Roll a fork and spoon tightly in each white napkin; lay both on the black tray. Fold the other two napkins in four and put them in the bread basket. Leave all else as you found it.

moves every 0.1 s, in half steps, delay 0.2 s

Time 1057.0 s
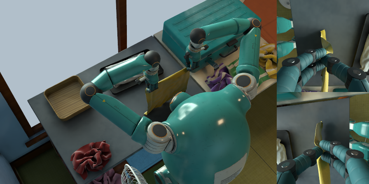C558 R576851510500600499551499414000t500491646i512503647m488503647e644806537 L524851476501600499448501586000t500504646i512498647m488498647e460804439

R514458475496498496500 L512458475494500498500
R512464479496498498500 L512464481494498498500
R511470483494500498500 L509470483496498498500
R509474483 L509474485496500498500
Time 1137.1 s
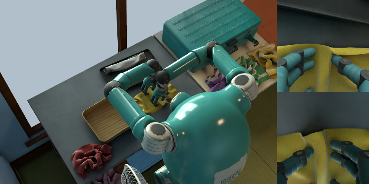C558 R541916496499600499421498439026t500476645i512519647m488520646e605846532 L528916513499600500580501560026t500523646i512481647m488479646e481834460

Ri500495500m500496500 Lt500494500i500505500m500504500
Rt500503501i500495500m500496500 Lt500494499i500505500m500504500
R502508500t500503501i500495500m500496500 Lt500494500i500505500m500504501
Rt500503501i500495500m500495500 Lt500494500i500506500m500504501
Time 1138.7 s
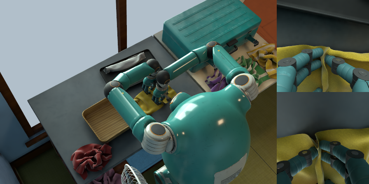C558 R541916496498600499421498439000t500485645i512502646m488502646e606846532 L528916513499600499580502560000t500509644i512494646m488491647e481834460

R500506498 L498506502t500479488i500519490
hold
R502508498 Lm500519490
hold
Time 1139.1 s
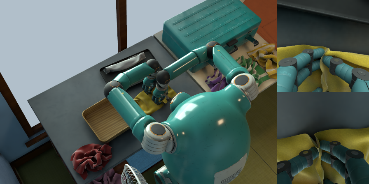C558 R541916496498600499421498439000t500486645i512501646m488502646e605846532 L528916513499600499580501560000t500508644i512495646m488493646e481834460

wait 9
R502506498
hold
R502508498
hold
hold
hold
R502498498502502500500 L496496500
R502486498504502502500 L496484500
R502472498504502504500 L496470500
R502462498504502504500 L498460502
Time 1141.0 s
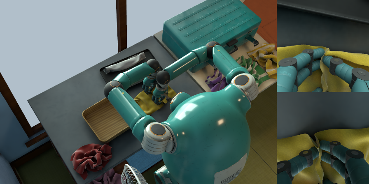C558 R541916496498600500420499440000t500486645i512501646m488502646e605846532 L528916513499600499580501560000t500508644i512495646m488493646e481834460

R502458498504502502500 L498456500
R500458498504502502500 L498456500
R500460498 L498458498
R500460498504500502500 L500458500
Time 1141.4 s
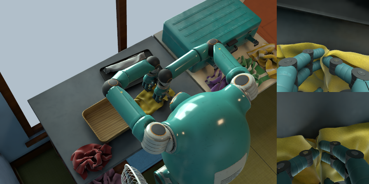C558 R541908496495600503420498440000t500486645i512501646m488502646e606842533 L528908512499600499580501560000t500507643i512495646m488494646e479829460

R500458498 L500458500
R500460496504500502500 L500458498
R500460496502498502500 L498458496500496500500
R500460496502494502500 L498460496500494500500
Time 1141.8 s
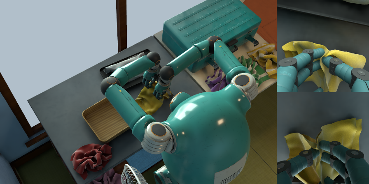C558 R541899496493600506419498441000t500486645i512501646m488502646e605837535 L527899512499600499580502560000t500507643i512495646m488494646e478824460

R500460496502492500500 L498460494500492500500
R500460494502492500500 L499460492500492500500
R501460492502492500500 L497460490498492500500
R503462492502492502500 L495460488498492500500
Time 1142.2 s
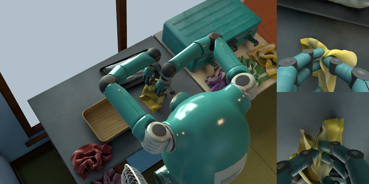C558 R541890495492599508422498438000t500486645i512501646m488502646e604832535 L527890511498600499578502563000t500507643i512495646m488494646e476819459

R503462490502492502500 L495462486500492500500
R501462490500492500500 L495462486500492500500
R501468492500494500500 L493470489500494500500
R500478494502496500500 L495480492500496500500
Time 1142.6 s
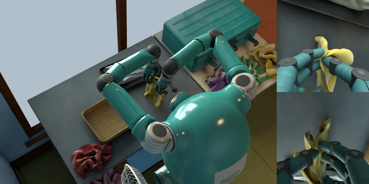C558 R541882494490599509426498433000t500486645i512501646m488501646e604827536 L526881508498600499574502567000t500507643i512495646m488494646e474814457

L498490496
hold
R500500500
hold
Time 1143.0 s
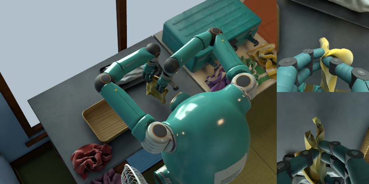C558 R541877492489599509428499431000t500486645i512501646m488501646e602824536 L525877507498600499571502570000t500507643i512495646m488494646e472811455

hold
hold
hold
hold
